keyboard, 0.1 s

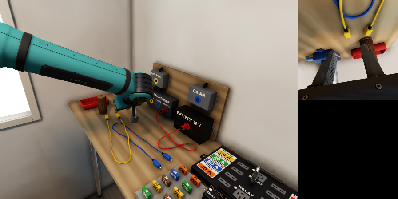R -109 360 656, -39 70 61, -84 0 -54, 43. Camera 436, 1 43 90, 100 -3 0

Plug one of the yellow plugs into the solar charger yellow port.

> a7 f12 w9 x18
